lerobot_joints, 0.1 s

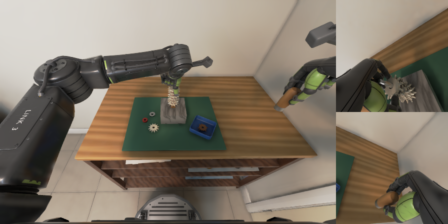R joints 133 82 -97 129 -98 100 -114, 369 -360 1110, 1 1 -100, 91 -41 0, 19, tips 15 28 124, 23 65 126, 6 60 124, -10 43 56, -22 42 51. L joints 95 8 -89 85 58 -90 87, 552 -29 986, 1 0 -100, -98 -20 -1, 25, tips 16 -19 108, 16 -76 109, 6 -44 67, -10 -41 59, -21 -41 53. Torso joints 383. Base. Head 0 49. Camera 100 -3 1349, 66 0 -75, 0 -100 0
{"right_j1.pos": 132.5, "right_j2.pos": 81.9, "right_j3.pos": -96.7, "right_j4.pos": 128.8, "right_j5.pos": -98.1, "right_j6.pos": 100.0, "right_j7.pos": -114.2, "right_grip.pos": 20, "right_thumb_x.pos": 14.8, "right_thumb_y.pos": 28.1, "right_thumb_z.pos": 124.4, "right_index_x.pos": 23.3, "right_index_y.pos": 65.0, "right_index_z.pos": 125.7, "right_middle_x.pos": 5.5, "right_middle_y.pos": 60.2, "right_middle_z.pos": 124.3, "right_ring_x.pos": -9.8, "right_ring_y.pos": 43.2, "right_ring_z.pos": 55.7, "right_little_x.pos": -22.3, "right_little_y.pos": 42.0, "right_little_z.pos": 50.5, "left_j1.pos": 95.2, "left_j2.pos": 8.5, "left_j3.pos": -89.3, "left_j4.pos": 84.6, "left_j5.pos": 57.5, "left_j6.pos": -90.1, "left_j7.pos": 86.9, "left_grip.pos": 26, "left_thumb_x.pos": 16.3, "left_thumb_y.pos": -19.2, "left_thumb_z.pos": 108.1, "left_index_x.pos": 16.0, "left_index_y.pos": -75.5, "left_index_z.pos": 108.9, "left_middle_x.pos": 6.1, "left_middle_y.pos": -43.7, "left_middle_z.pos": 67.0, "left_ring_x.pos": -9.9, "left_ring_y.pos": -41.4, "left_ring_z.pos": 59.1, "left_little_x.pos": -21.4, "left_little_y.pos": -40.6, "left_little_z.pos": 52.8, "t1.pos": 382.6, "forward.pos": 0.0, "left.pos": 0.0, "turn_left.pos": 0.0, "pan.pos": -0.1, "tilt.pos": 48.6}

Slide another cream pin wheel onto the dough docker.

{"right_j1.pos": 132.5, "right_j2.pos": 81.8, "right_j3.pos": -96.7, "right_j4.pos": 128.7, "right_j5.pos": -98.1, "right_j6.pos": 100.1, "right_j7.pos": -114.2, "right_grip.pos": 4, "right_thumb_x.pos": 18.3, "right_thumb_y.pos": 50.4, "right_thumb_z.pos": 117.5, "right_index_x.pos": 21.1, "right_index_y.pos": 47.2, "right_index_z.pos": 119.1, "right_middle_x.pos": 6.1, "right_middle_y.pos": 55.5, "right_middle_z.pos": 122.5, "right_ring_x.pos": -9.9, "right_ring_y.pos": 43.4, "right_ring_z.pos": 55.6, "right_little_x.pos": -22.1, "right_little_y.pos": 42.0, "right_little_z.pos": 50.5, "left_j1.pos": 95.3, "left_j2.pos": 8.4, "left_j3.pos": -89.2, "left_j4.pos": 84.4, "left_j5.pos": 57.8, "left_j6.pos": -90.3, "left_j7.pos": 86.7, "left_grip.pos": 37, "left_thumb_x.pos": 15.3, "left_thumb_y.pos": -11.4, "left_thumb_z.pos": 110.6, "left_index_x.pos": 15.0, "left_index_y.pos": -81.7, "left_index_z.pos": 111.4, "left_middle_x.pos": 6.1, "left_middle_y.pos": -43.9, "left_middle_z.pos": 75.0, "left_ring_x.pos": -10.0, "left_ring_y.pos": -40.2, "left_ring_z.pos": 64.5, "left_little_x.pos": -21.3, "left_little_y.pos": -39.7, "left_little_z.pos": 57.3, "t1.pos": 382.6, "forward.pos": 0.0, "left.pos": -0.1, "turn_left.pos": 0.0, "pan.pos": 0.0, "tilt.pos": 48.6}
